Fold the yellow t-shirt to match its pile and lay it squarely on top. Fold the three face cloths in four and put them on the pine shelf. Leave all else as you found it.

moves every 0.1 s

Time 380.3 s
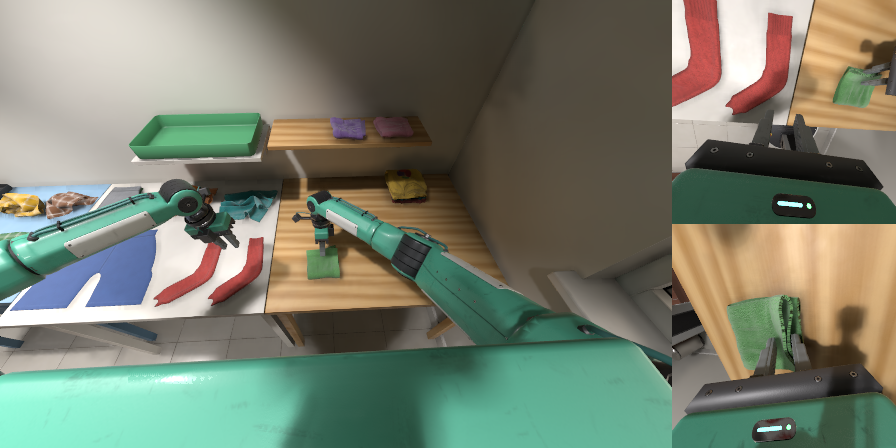C553 R486690362501594466495534594022e547615314 L417647342517598501598483505030e348579271 E497552

R501498502
R501498505
R500498508
R500499510
R501499509
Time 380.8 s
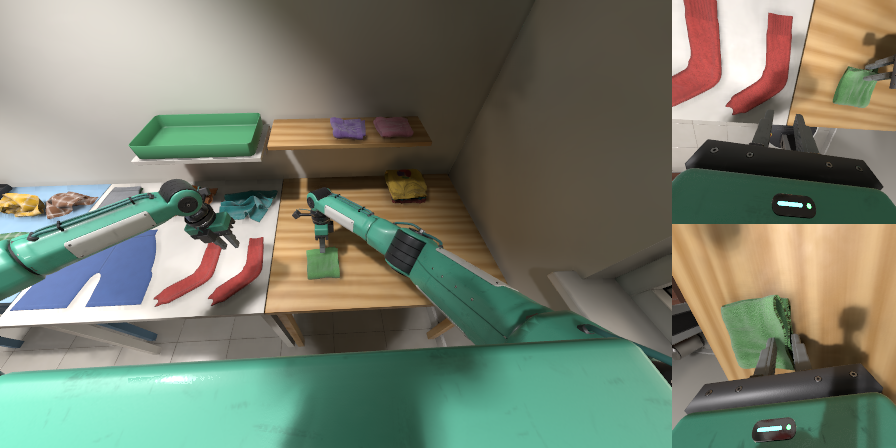C553 R486690366501594465495535594022e543613315 L417647342517598501598483505030e348579271 E497552

R501499507
R501498503
hold
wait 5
R501498498
hold
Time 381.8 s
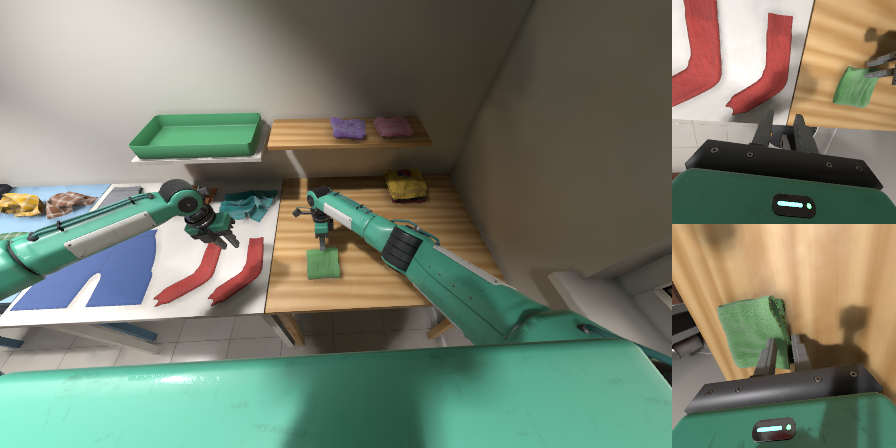C553 R486690368501594466495534594022e540611316 L417647342517598501598483505030e348579271 E497552

hold
hold
R501489501503500500504
R501479503506500500509
R501475503510501500500
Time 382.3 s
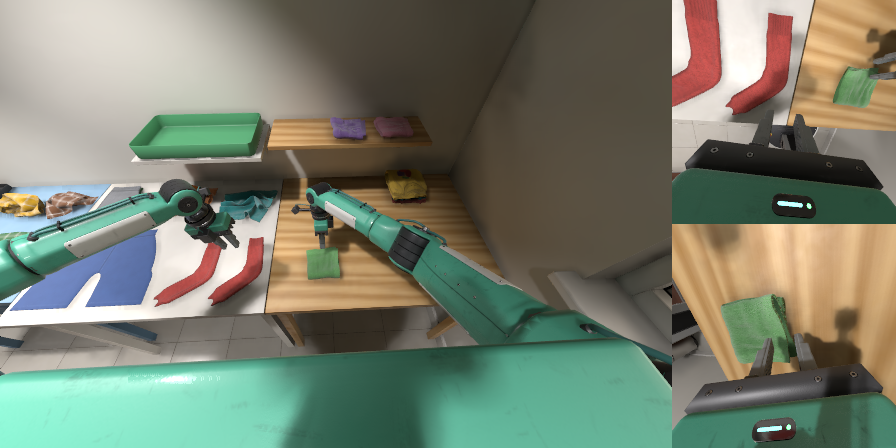C553 R486684369502596472495528596031e545612316 L417647342517598501598483505030e348579271 E497552

R500476498513501501503e530504502
R501480489515500501500e535508498
R502485480515500501504
R502491472515500501500
R501493468516500501500
